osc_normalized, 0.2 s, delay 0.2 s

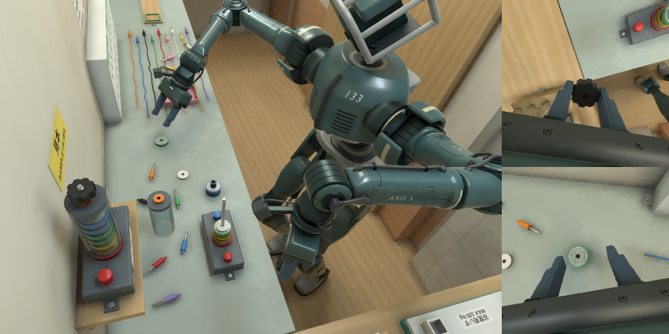R 497 -357 85, 60 7 -80, 12 -99 1, 60. L 526 326 256, 19 4 -98, -74 -65 -17, 35. Base. Camera 788 509 856, -42 -52 -74, -84 54 9

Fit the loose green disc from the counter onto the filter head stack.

[0.013, 0.010, -0.065, 0.000, 0.000, 0.000, -0.10, 0.000, 0.000, 0.000, 0.000, 0.000, 0.000, 1.00, 0.000, 0.000, 0.000]
